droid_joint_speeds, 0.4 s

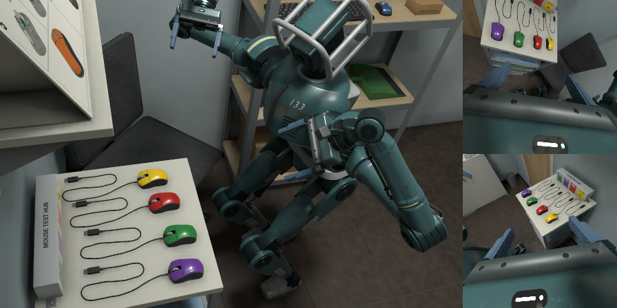R joints 91 60 -25 123 -70 91 20, 340 -177 338, 53 63 -57, 79 -61 6, 110. L joints 100 84 -38 128 -57 88 44, 303 251 298, 55 -50 -67, -37 -87 34, 110. Torso joints 272. Base. Camera 859 785 1051, -41 -56 -72, -86 50 10

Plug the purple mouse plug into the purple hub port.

[0.00, 0.00, 0.00, 0.00, 0.00, 0.00, 0.00, 0.00, 0.00, 0.00, 0.00, 0.00, 0.00, 0.00, 0.00, 0.00, 0.000, 0.071, 0.017, -0.334]
